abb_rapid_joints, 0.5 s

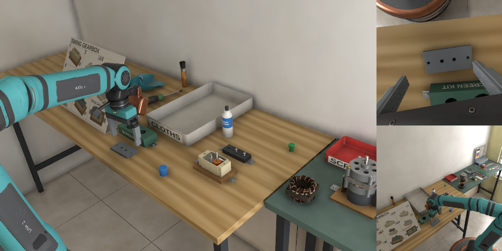R joints -20 -17 124 0 75 13, 439 137 62, -3 -1 -100, -12 99 -1, 110. Camera -139 -850 762, 57 64 -52, 71 -70 -9
MoveAbsJ [-20.0,-17.1,123.9,-0.3,74.8,13.4], vmax, fine, tool0;
g_MoveTo 110.0;

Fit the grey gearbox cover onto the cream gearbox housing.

MoveAbsJ [-22.5,-17.1,126.0,0.0,71.2,20.3], vmax, fine, tool0;
